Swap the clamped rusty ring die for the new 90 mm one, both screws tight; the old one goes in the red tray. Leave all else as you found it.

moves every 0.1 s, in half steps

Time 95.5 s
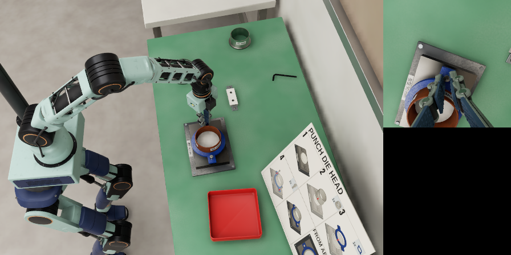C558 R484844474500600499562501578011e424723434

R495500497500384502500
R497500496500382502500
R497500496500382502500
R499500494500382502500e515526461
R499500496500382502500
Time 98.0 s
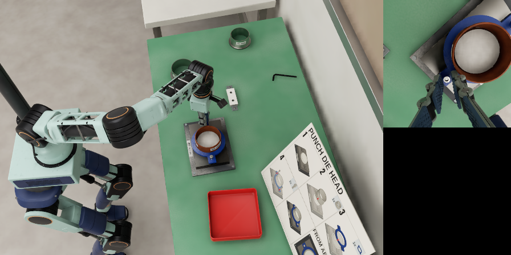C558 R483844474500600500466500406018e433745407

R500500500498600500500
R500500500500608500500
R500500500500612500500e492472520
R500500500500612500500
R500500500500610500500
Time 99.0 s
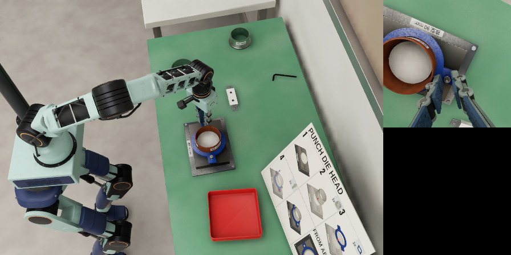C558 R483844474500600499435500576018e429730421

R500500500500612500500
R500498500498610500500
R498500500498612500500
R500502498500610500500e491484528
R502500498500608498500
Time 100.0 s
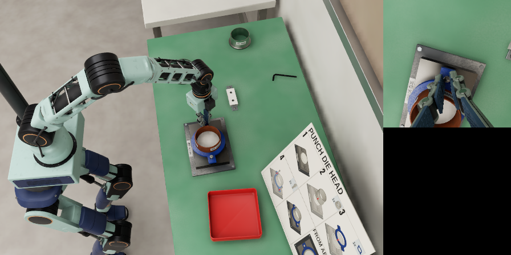C558 R483844474499600500576500565012e424722435

hold
hold
R498500498500494500500
R500500498500476500500
R500500498498452500500e506510480
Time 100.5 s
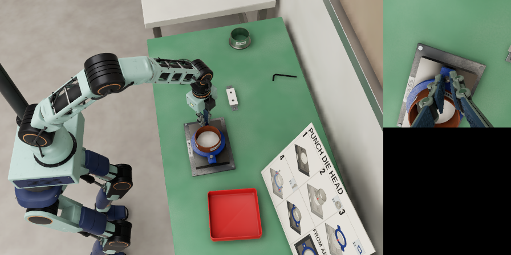C558 R483844474500600500570500571012e424722434

R500500498500422500500
R500500498500398500500
R500500498500390500500
R500500498500386502500e514522465
R500500498500388502500
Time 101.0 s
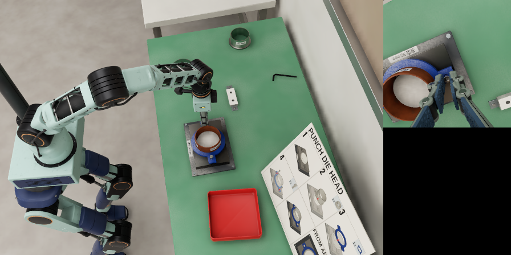C558 R483844474500600500486500599012e427727426

R498500500500390500500e514524465
R498500500500390500500
R500500498500390502500
R500502498500390502500
R500500498500388500500e511530470
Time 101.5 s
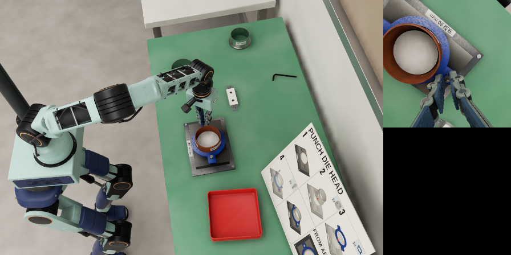C558 R483844474499600500406500535012e430733417

R500500500500390500500
R500500500500388500500
R500500500500388500500e509528474
R500500500502388502500
R500502500502388502500
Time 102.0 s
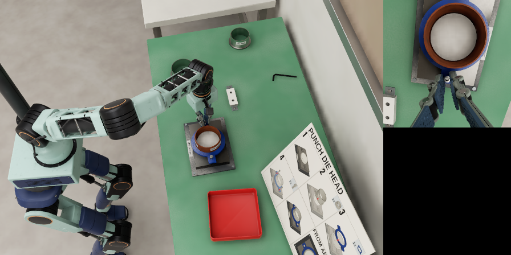C558 R483843474499600499423499436012e433741410

R500500500500392500500e506528480
R500500500500410500500
R500500500500438500500
R500500500502466500500
hold
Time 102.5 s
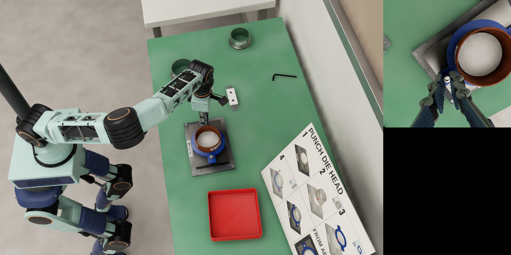C558 R483844474500600500484500401012e434746407

hold
R500498500498500500500
R500494500
hold
hold
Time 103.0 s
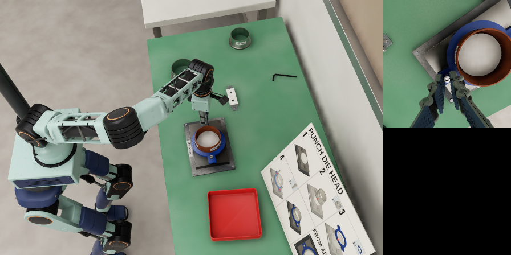C558 R483843474499600499484499401012e434746407

hold
R500500500500500500510
R500500500500500500507
hold
hold
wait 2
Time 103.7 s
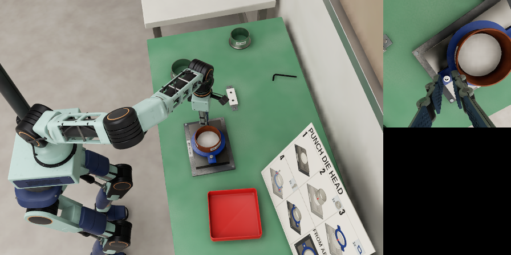C558 R484843474499600499484499401019e434746407

R498484500
R498466500
R500460500500506500500
R502464498500514498500
R502474491499538496500e487478498
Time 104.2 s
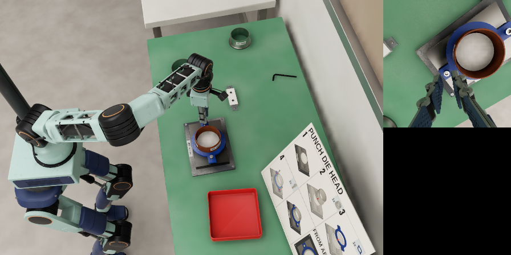C558 R483836474500600499481499402019e432741407

R502480487499564494540e484472501
R503490485499582492540e483466507
R503494483499590492540e482462512
R503498483500592492540e480462514
R503500483502594489540e479464516
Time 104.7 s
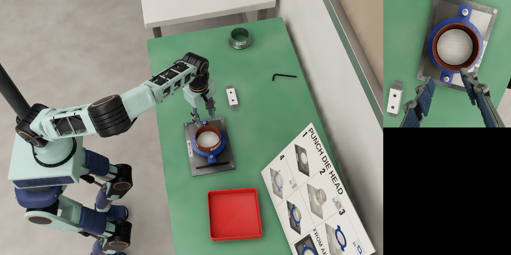C558 R484832470506600496418503443058e427732409

R503500483504594487540e479464516
R503498481504594487540e479464518
R503498483506592487540e480466522
R503500483508594486540
R505500481510594486540
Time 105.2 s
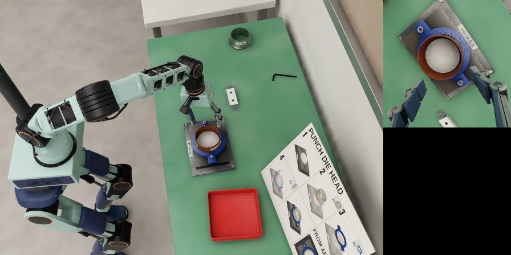C558 R485832465514599492406516530091e421722415

R503500483512592486540
R503500483512592486533e480474524
R503498483511590484500e482478524
R503500481513590483500
R503500483515590483500
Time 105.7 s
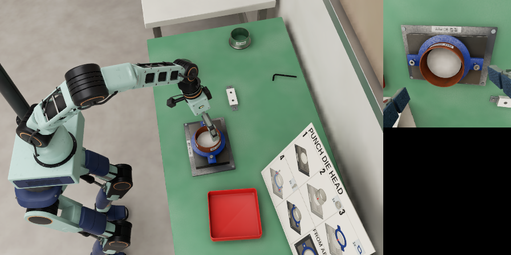C558 R486832460520597489458519589138e415715422

R503500483517590481500
R503502485517586481500
R503504485517576483500e488488521
R504506487513560485500e492494514
R500512492507534493500e500498510
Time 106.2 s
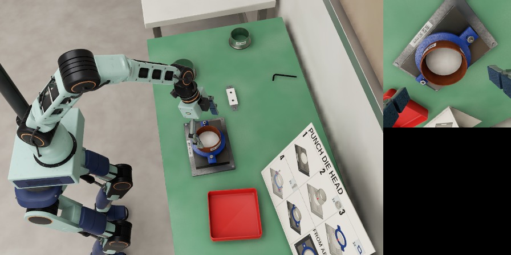C558 R487833456527595486541502591138e411711429

R500516498504514497500
hold
hold
R500500500
hold
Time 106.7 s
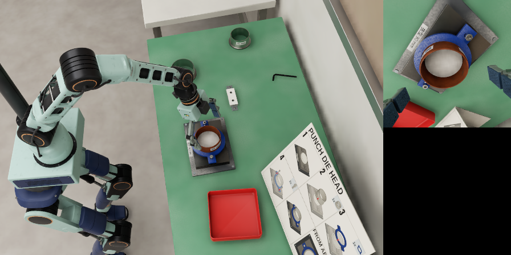C558 R487835456527595486547500589138e412711430

R500504500
R498518498
R497534496500502498500
R500548498
R500550500
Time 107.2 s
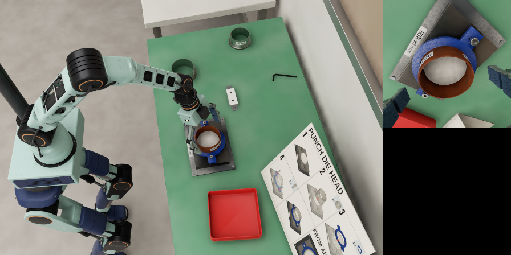C558 R487844455528595485547500588138e415714431

R500540500
R498528500
R498520500
R500516500
hold
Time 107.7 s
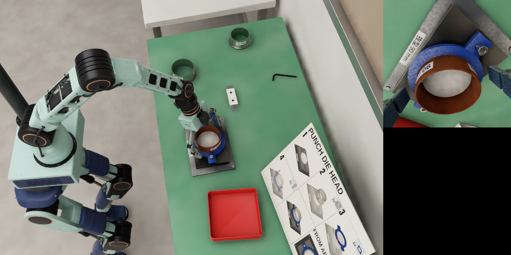C558 R487850455528595485547500588138e419717434

R500502500
R500500500
R500500500500500500472
hold
hold
hold
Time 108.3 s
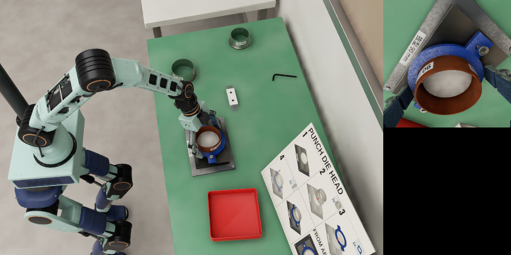C558 R487850455528595485547500588124e419717434

hold
hold
hold
hold
R500498500
R500494500
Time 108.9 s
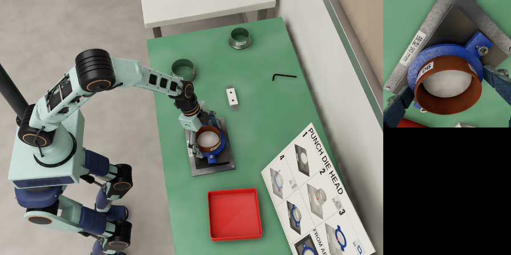C558 R487850455528595485547500588124e419717434

R500490500
R500488500
R500490500
R500488500
R500486500
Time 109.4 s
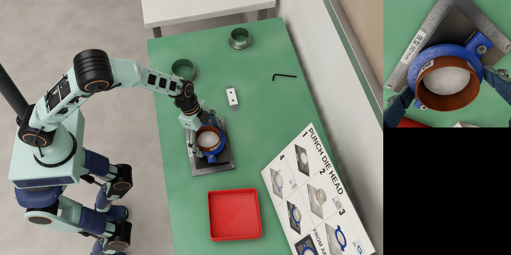C558 R486848455528595486547499588124e418716433

hold
hold
hold
R500500500
R500490500
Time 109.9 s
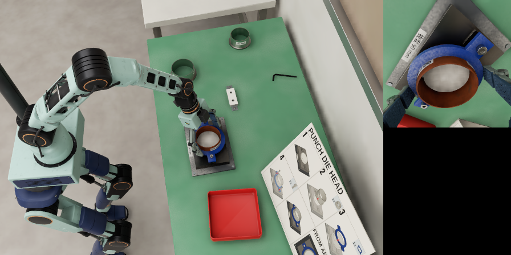C558 R487847455528595485547500588124e418716433

R500476500
R500460500e481486485
R500452500e477482484
R504450501500498500500e479482488
R513458502e488490490
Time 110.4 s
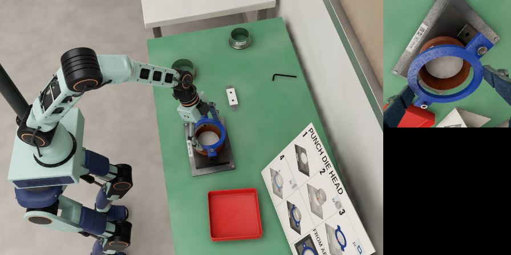C558 R487836455528595485546500589124e412712430

R533470504500494500500
R559484509500488500500
R580496513498486500500
R593500517500484498500
R599498518499480496500
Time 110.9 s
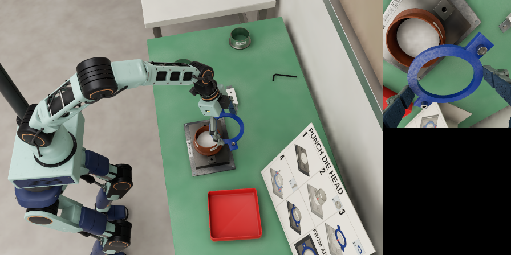C558 R507833459529595488535501594124e420719428

R603498515499480494500e552560496
R596504514499482494500
R588512514499484494500
R568526514499486494500
R542544508499492496500
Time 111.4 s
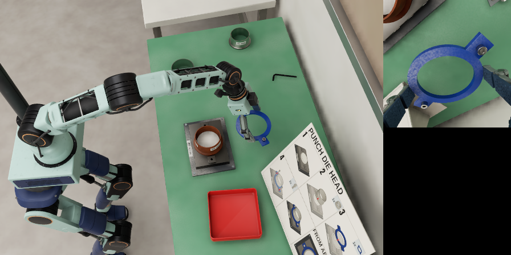C558 R529837463533594492521501598124e434736430

R521554502499496496500
R508558500
R500552502
R498544500
R500526500
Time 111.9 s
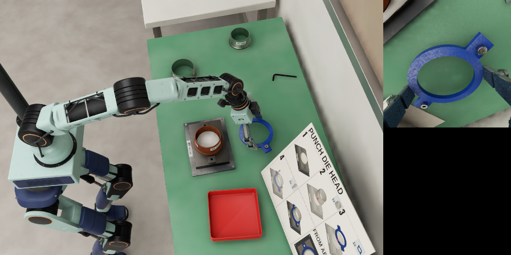C558 R531850463534594492520501598124e438744432

hold
hold
hold
hold
R500510500502500498500e503504493
R500522500503500495500e503506493
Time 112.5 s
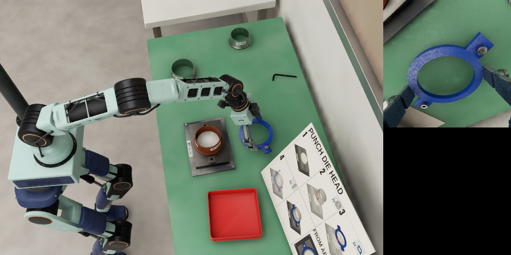C558 R531852463535593492520501598124e439745431

R500526500501500496500e502506500
R500520502
R498518502
R500516500
R500510498
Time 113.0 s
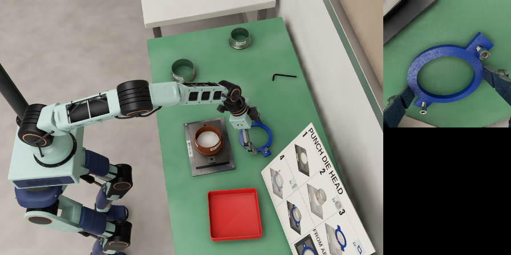C558 R531858463537593493520500598124e440748432

hold
hold
R500504500502500500514
hold
hold
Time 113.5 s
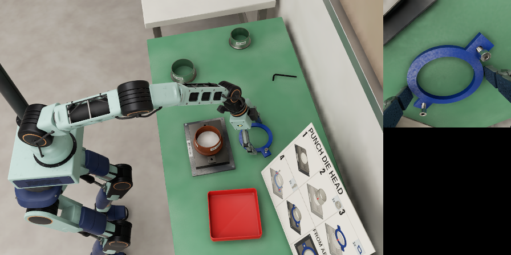C558 R531859463536593493520499598134e440748432

hold
hold
hold
R500482500
R500460500
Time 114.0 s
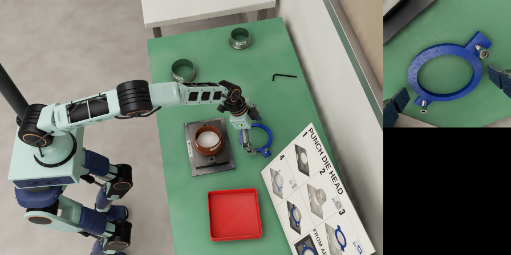C558 R531856463537593493520499598138e439747432

R498434500
R498418500
R496412501
R487416498500498500487e474458482
R466440494498492502500
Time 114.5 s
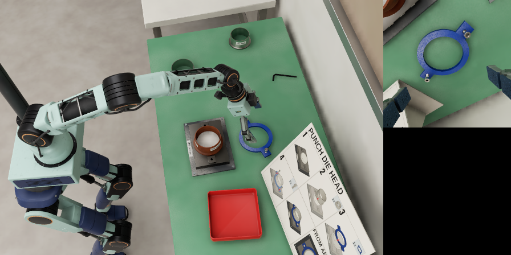C558 R529835463537593494518499598132e433735429

R445466490498488502500
R420486489500482502500
R402496486501478504500
R393500482501476504500
R393500484499476504500e438446465
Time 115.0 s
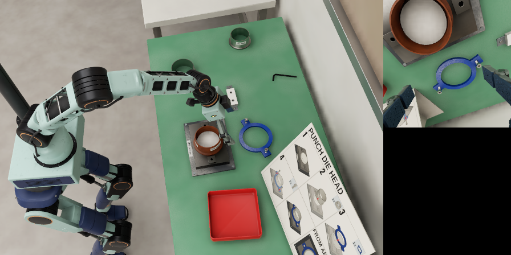C558 R504832458537593500499500600125e419719421

R402500486499478504500
R414502488501480504500
R437502491501486504500
R460502493501492504500
R481502497500496502500
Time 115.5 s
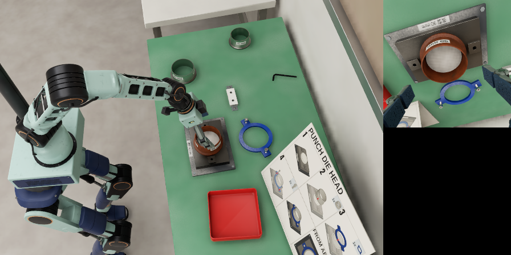C558 R486832455534594505485500599125e406709416

hold
hold
hold
hold
R500518500498500502490
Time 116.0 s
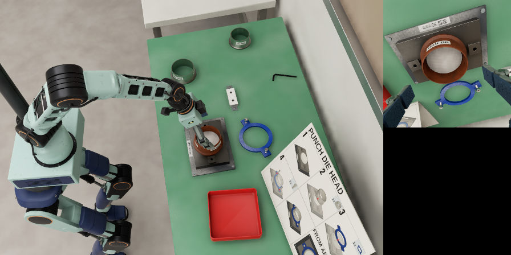C558 R486832455534594505485500599125e406709416

R500536502
R500548502
R498550500e529518511
R500540500e522516508
R500528500e516512509
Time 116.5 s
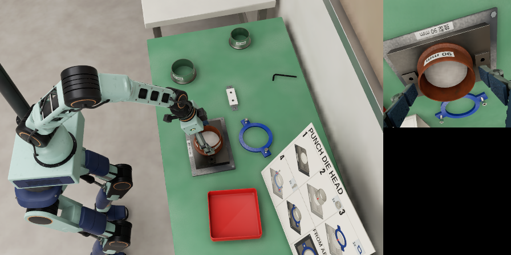C558 R486844456533594505485500599115e413714418

R500518500e510506508
R500516498e509506506
R500510500e505504505
Re500500502
hold
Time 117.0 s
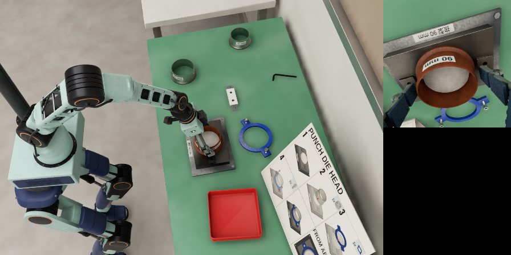C558 R486847456533594505485500599115e415715420

R500500500498500500465
R500500500
hold
hold
hold
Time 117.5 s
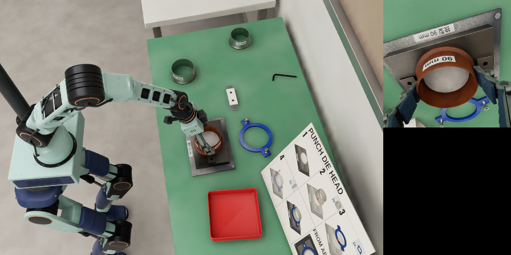C558 R486847456533594504485501599095e415715420

hold
hold
hold
R500484500
R500466500
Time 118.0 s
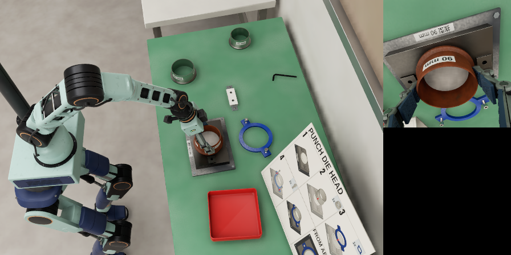C558 R486846456533594504485501599095e414715420

R500450498
R503444493
R508454476502504500500
R515468452502510500500e482496469
R522486425500514500500e493506461
